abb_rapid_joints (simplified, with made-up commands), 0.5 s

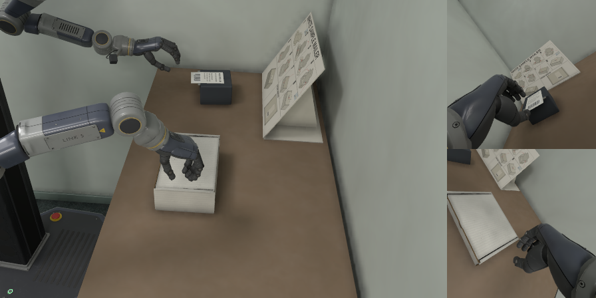R joints 55 62 -77 85 69 -63 -14, 558 -221 162, 0 0 -100, 80 60 0, 20, tips 15 29 125, 21 64 125, 4 64 126, -12 65 122, -27 67 109. L joints -27 -45 33 114 74 11 -48, 394 348 132, 69 14 -71, -69 -16 -70, 30, tips 15 -24 124, 21 -69 126, 4 -69 126, -12 -70 122, -28 -72 109. Torso joints 640. Base. Camera 766 -1025 895, -10 78 -62, 99 16 4
T_ROB_R: MoveAbsJ [55.3,61.5,-76.9,85.0,68.6,-63.0,-14.1], v10, fine, tool0;
T_ROB_R: g_MoveTo 20.1;
T_ROB_R: Set_thumb [15.0,29.1,124.8];
T_ROB_R: Set_index [21.2,64.0,125.4];
T_ROB_R: Set_middle [4.3,64.3,125.5];
T_ROB_R: Set_ring [-12.3,64.9,121.9];
T_ROB_R: Set_little [-27.4,67.3,109.2];
T_ROB_L: MoveAbsJ [-26.8,-45.2,32.7,113.8,74.0,10.6,-48.2], v10, fine, tool0;
T_ROB_L: g_MoveTo 29.6;
T_ROB_L: Set_thumb [14.8,-24.4,124.3];
T_ROB_L: Set_index [21.3,-69.0,125.6];
T_ROB_L: Set_middle [3.9,-69.0,125.6];
T_ROB_L: Set_ring [-12.5,-69.9,121.5];
T_ROB_L: Set_little [-28.0,-71.6,109.1];
Set_torso [640.2];
Set_base [0.0,0.0,0.0];

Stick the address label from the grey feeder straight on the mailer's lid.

T_ROB_R: MoveAbsJ [55.2,61.5,-76.9,84.9,68.5,-63.0,-14.0], v10, fine, tool0;
T_ROB_R: g_MoveTo 19.9;
T_ROB_R: Set_index [21.2,63.9,125.5];
T_ROB_R: Set_middle [4.2,64.3,125.6];
T_ROB_R: Set_little [-27.3,67.4,109.0];
T_ROB_L: MoveAbsJ [-44.1,-46.8,33.3,99.1,61.6,33.7,-29.4], v150, fine, tool0;
T_ROB_L: g_MoveTo 29.7;
T_ROB_L: Set_thumb [14.8,-24.1,124.4];
T_ROB_L: Set_middle [3.9,-69.2,125.7];
T_ROB_L: Set_ring [-12.5,-70.3,121.6];
T_ROB_L: Set_little [-27.9,-71.4,109.1];
